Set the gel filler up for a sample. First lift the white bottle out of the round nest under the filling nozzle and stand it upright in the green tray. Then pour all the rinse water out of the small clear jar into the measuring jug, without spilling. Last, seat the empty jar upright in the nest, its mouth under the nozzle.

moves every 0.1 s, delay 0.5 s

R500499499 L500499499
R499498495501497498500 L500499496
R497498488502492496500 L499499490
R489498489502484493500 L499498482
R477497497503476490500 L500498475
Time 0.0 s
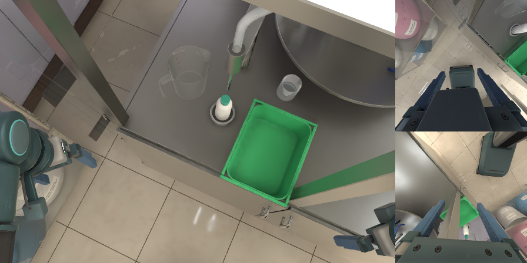C574 R575657250500600500406500465080e563595227 L441657277500600500594500535080e441595251

R463496510503470489500 L501499470
R451495523503467490500 L500499467
R445495530503466491500 L500499467
R443494530503465490500 L500499470
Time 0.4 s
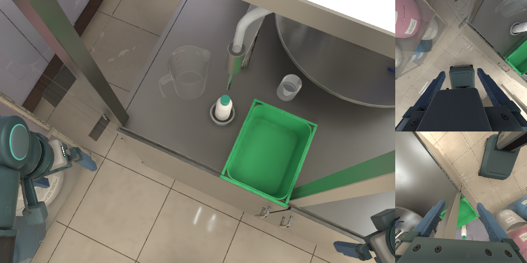C574 R573657247506600502412506453080e558595222 L441657273500600500594500535080e441595247

R442492528504464489500 L501499475
R442491527505463488500 L501499482
R449488534506462486500 L500499490
R459485545507461483500 L500499496
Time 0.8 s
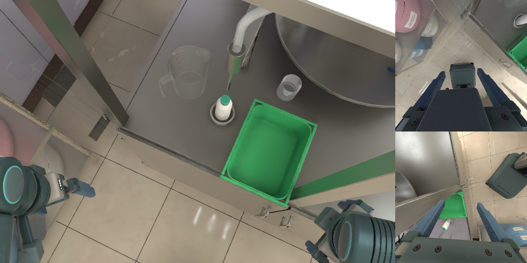C574 R553656256519597512446521418080e537595223 L441657260500600500594500535080e442595234

R470482554507463480500
R479479560507465478500 L500499499
R484476563507467476500
R488475562506470475500
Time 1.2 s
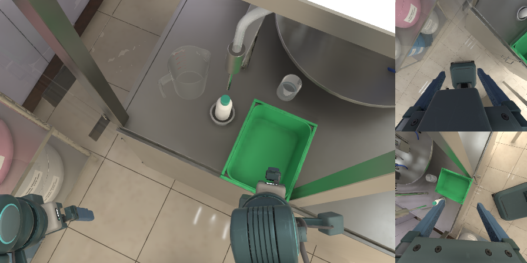C574 R529652270525592531504531405080e515595225 L442657252500600500594500535080e442595226

R490475558505474476500
R491476552505477478500
R493480540504482482500
R496485526503489487500
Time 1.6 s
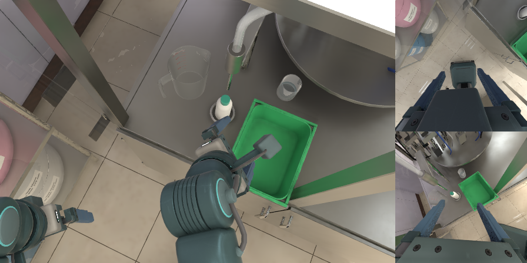C574 R518644296531578554562527426080e504595237 L442657252500600500594500535080e442595226

R498490513502494493500
R500495504
R501497500
R500498499500500500500
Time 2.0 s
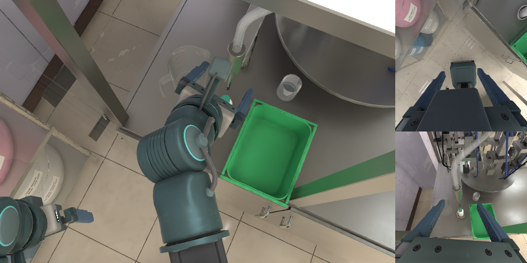C574 R514635319533564570589505454080e499595250 L442657252500600500594500535080e442595226

hold
hold
hold
hold
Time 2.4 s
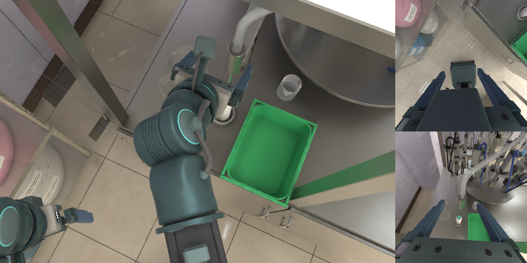C574 R514633323533560573591500459080e499595253 L442657252500600500594500535080e442595226

hold
L500499497
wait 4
R500500498 L500501499
R500504498e500506500 L500504499e500506500
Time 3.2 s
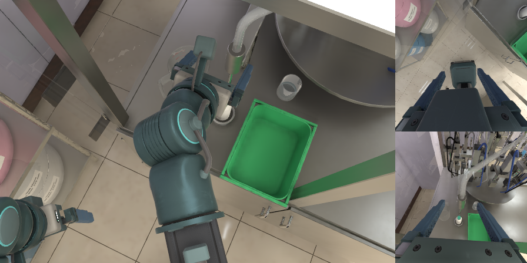C574 R514633323533560573591500459080e498595253 L442657251500600500594500535080e442595226

R500508499e500510500 L500508499e500510500
R500511499e500513500 L500511498e500513499
R501514499e500516500 L500515498e500516499
R501517498e500519499 L500518499e500519500
R500519498e500521500 L500520499e500521500
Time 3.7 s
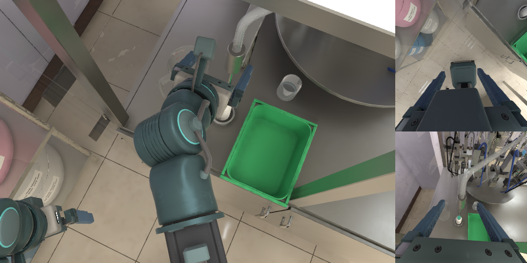C574 R514634323533560573591500459080e498596253 L442659251500600500594500535080e442596226

R500522499e500521501 L500523499e500521500
R500525499e501522502 L500526498e500522499
R500525498e501522502 L500526498e500522499
R500525498e500521501 L500527499e500521500
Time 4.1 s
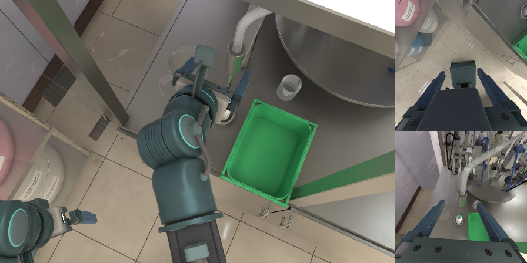C574 R514641323533560573591500459080e499603253 L442665251500600500594500535080e442603226

R500523498e500522501 L500526499e500522500
R500523499e500522501 L500527499e500522500
R500522499e500521500 L501526499e500521500
R500523499e500521501 L501527499e500521500
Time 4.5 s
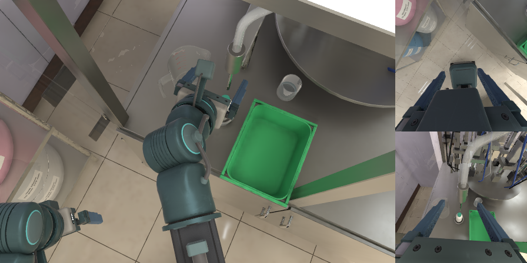C574 R514651323532562572591500459080e499612253 L442675251500600500594500535080e442612226

R500524498e500522500 L500527498e500522499
R500523498e500522500 L500527498e500522499
R500523498e500522500 L500528499e500522500
R500523499e500522501 L500528499e500522500
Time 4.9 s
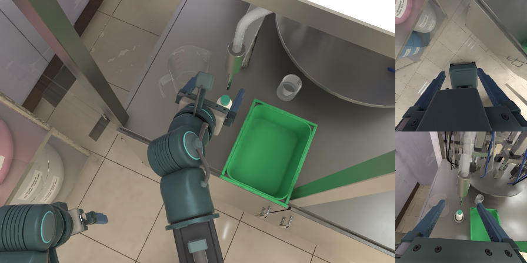C574 R514661323532562572591500459080e499622253 L442685251500600500594500535080e442622226

R500522499e500522500 L500526499e500522500
R500522499e500522500 L500527499e500522500
R500523498e500521500 L500527499e500521500
R500524499e500522501 L500527499e500522499
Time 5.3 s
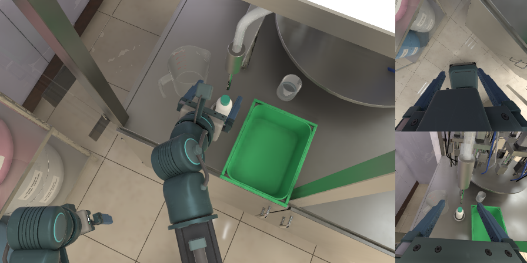C574 R514671323532562572591500459080e499632253 L442695251500600500594500535080e442632226

R500524499e500522501 L500528498e500522499
R500522499e500521500 L500526498e500521499
R500522498e500522499 L500526499e500522500
R500522498e500521500 L500526499e500521500
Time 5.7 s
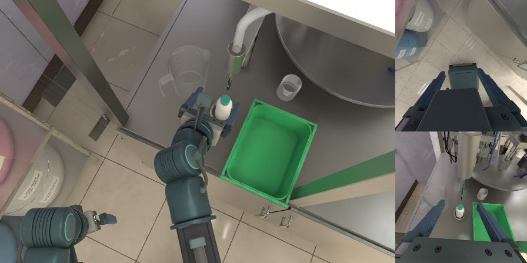C574 R514681323532562572591500459080e499642253 L442705251500600500594500535080e442642226

R500522499e500521500 L500526499e500521500
R500522499e500521501 L500526499e500521500
R500524499e500521501 L500527499e500521500
R500523499e500522501 L500527499e500522500
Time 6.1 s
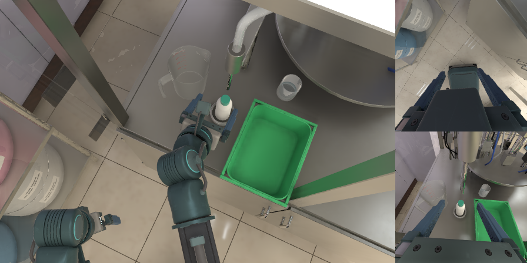C574 R514691323532562572591500459080e499652253 L442715251500600500594500535080e442652226

R500523499e500522500 L500527499e500522500
R500524498e500522500 L500528499e500522500
R500523498e500521500 L500527499e500521500
R500522499e500522500 L500527499e500522500
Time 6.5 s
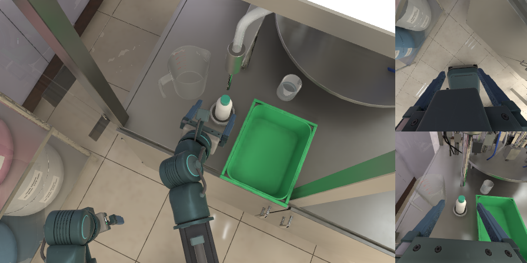C574 R514701323532562572591500459080e499662253 L442725251500600500594500535080e442662226

R500522499e500522501 L500527499e500522500
R500522499e500521500 L500526499e500521500
R500523499e500522501 L500527499e500522500
R500523499e500522501 L500526499e500522500
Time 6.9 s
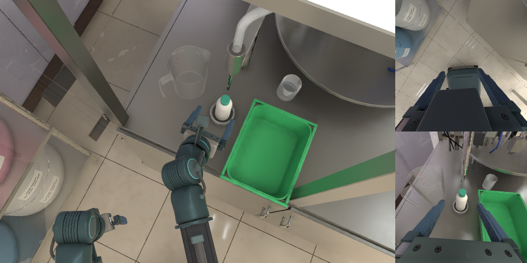C574 R514711323532562572591500459080e499672253 L442735251500600500594500535080e442672226

R500521499e500522500 L500525499e500522500
R500517499e500521498 L500521499e500521500
R500514499e499518498 L500517499e500518500
R500510499e500512499 L500511499e500512500
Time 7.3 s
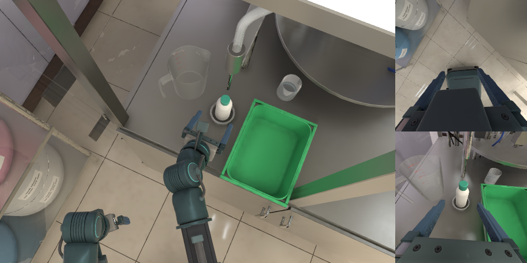C574 R514721323532562572591500459080e499682253 L442745251500600500594500535080e442682226

R500505499e500508500 L500506499e500508500
R500502499e500504500 L500503499e500504500
hold
hold
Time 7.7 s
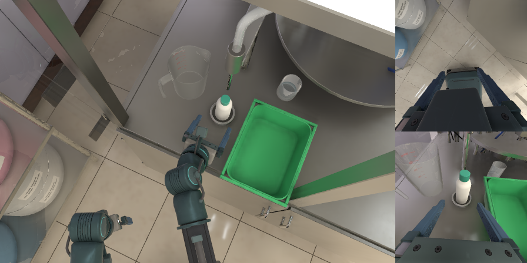C574 R514730323533560573591500459080e498692253 L442755251500600500594500535080e442692226

R504498505
R508499512
R512500523
R515499530
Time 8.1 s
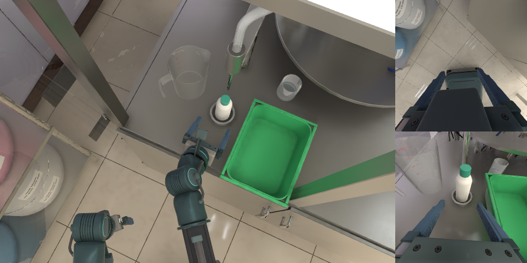C574 R514732323533560573591500459080e498694253 L442757251500600500594500535080e442694226

R515499531500500500500
R513499526500500500462
R510499520
R507498514500500500500
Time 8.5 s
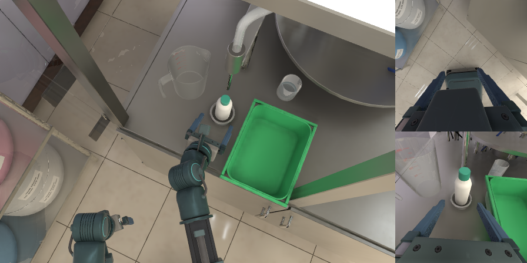C574 R517732329533561572591500459080e501694258 L442757251500600500594500535080e442694226

R503498506
R501498501
hold
R500498499500500500494
